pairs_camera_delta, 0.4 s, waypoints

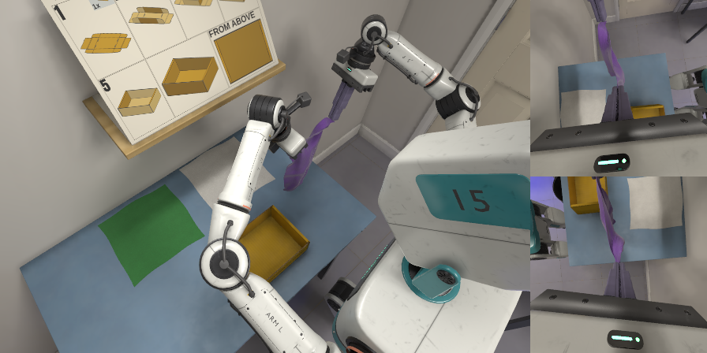R 212 -188 977, -24 70 67, -48 -68 55, 1. L 74 -66 876, 28 25 93, 68 63 -37, 2. Base. Camera 969, 2 -54 -84

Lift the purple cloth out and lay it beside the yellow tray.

R: position x=+0 y=+6 z=+22 rotation rx=+4.0 ry=-8.1 rz=-7.1 grip=-1 | L: position x=-3 y=-11 z=-5 rotation rx=-4.0 ry=-2.7 rz=+2.9 grip=-2 | base forward=+0 left=+0 turn_left=+0.0
